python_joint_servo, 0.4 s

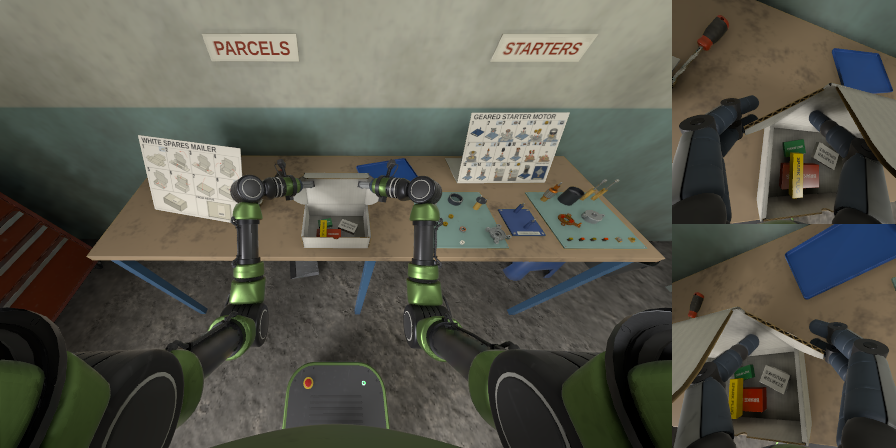R joints 2 19 107 52 -79 90, 697 -130 1028, 70 18 -69, -1 -97 -25, 56, tips 0 -37 146, 12 36 147, -12 36 147. L joints 2 20 106 53 -79 89, 699 128 1028, 70 -18 -69, -1 -97 25, 56, tips 0 37 146, 12 -35 147, -12 -36 146. Torso joints 592. Base. Head 0 53. Camera 109 0 1589, 60 0 -80, 0 -100 0
right.servo_j([0.036, 0.339, 1.870, 0.912, -1.377, 1.572])
right.gripper.move(0.056)
right.move_thumb(0.000, -0.037, 0.146)
right.move_index(0.012, 0.036, 0.147)
right.move_middle(-0.012, 0.036, 0.147)
left.servo_j([0.037, 0.348, 1.857, 0.922, -1.386, 1.560])
left.gripper.move(0.056)
left.move_thumb(0.000, 0.037, 0.146)
left.move_index(0.012, -0.035, 0.147)
left.move_middle(-0.012, -0.036, 0.146)
torso.move(0.592)
base.move(0.000, 0.000, 0.000)
head.move(0.000, 0.919)

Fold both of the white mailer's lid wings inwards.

right.servo_j([-0.126, 0.259, 1.975, 0.519, -1.185, 1.776])
right.gripper.move(0.055)
right.move_index(0.012, 0.036, 0.146)
right.move_middle(-0.012, 0.036, 0.146)
left.servo_j([-0.122, 0.269, 1.965, 0.536, -1.199, 1.766])
left.move_thumb(0.000, 0.038, 0.146)
left.move_index(0.012, -0.036, 0.147)
left.move_middle(-0.012, -0.036, 0.147)
